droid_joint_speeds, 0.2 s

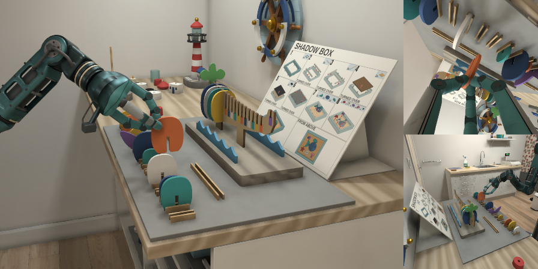R joints -42 4 128 -37 -82 -88, 461 265 135, 53 56 -64, -73 69 0, 1, tips 0 -13 152, 6 3 150, -5 3 151. Torso joints 655. Base. Camera 970 -478 406, -44 84 -32, 89 47 0

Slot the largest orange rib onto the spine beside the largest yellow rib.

[-0.44, 0.53, -0.28, -0.31, -0.39, 0.08, 0.84, 0.000, 0.000, 0.000, 0.000, 0.000, 0.000, 0.000, 0.000, 0.000, 0.000, 0.000, 0.000, 0.00]
